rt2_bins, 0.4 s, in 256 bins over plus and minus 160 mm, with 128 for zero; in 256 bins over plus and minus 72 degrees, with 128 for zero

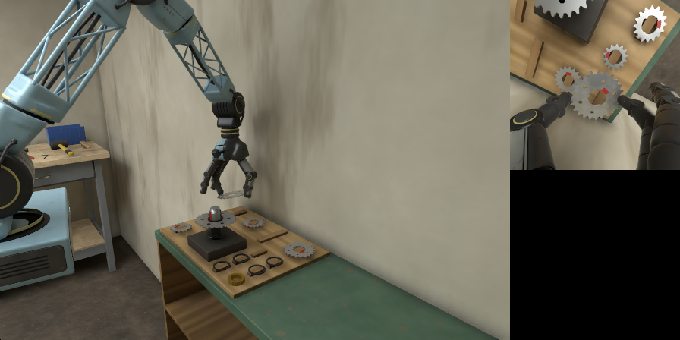R 658 181 118, -1 -8 -100, -54 84 -6, 83, tips 0 -55 176, 30 100 174, 0 51 178, -30 101 173. Camera 206 -837 505, 45 85 -28, 88 -47 -2

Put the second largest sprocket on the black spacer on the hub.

0 83 71 157 131 127 147 141 128 128 128 128 128 128 128 128 128 128 128 128
